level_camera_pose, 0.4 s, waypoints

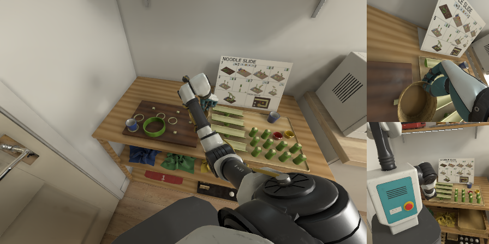R 124 536 567, -8 99 -7, 71 10 69, 0, tips 15 40 124, 24 51 125, 6 53 124, -10 43 56, -22 42 51. Base. Head -29 47. Camera 1450, 1 75 66, 100 -1 0
R531634392492599493571510569000t500500500i500500500m500500500r500500500l500500500 B500500500 E500500

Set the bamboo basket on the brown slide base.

R494633385491599494582511556000t502515495i498492497m500495498l500500501
